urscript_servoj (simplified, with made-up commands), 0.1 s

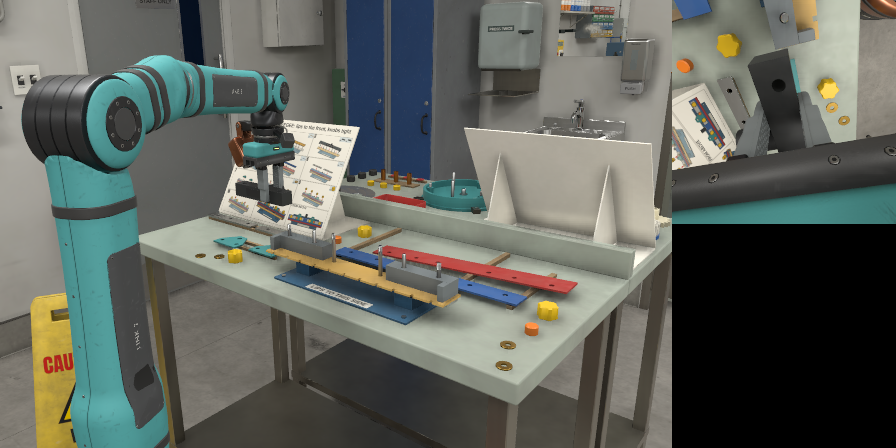R joints -9 -4 100 0 84 -66, 611 90 151, 0 0 -100, -97 26 0, 30. Base. Camera -461 -635 477, 85 44 -30, 46 -89 -3
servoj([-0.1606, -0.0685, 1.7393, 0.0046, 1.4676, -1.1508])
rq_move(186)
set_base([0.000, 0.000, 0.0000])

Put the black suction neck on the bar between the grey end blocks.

servoj([-0.0263, -0.1211, 1.7913, -0.0028, 1.4706, -1.2832])
rq_move(210)
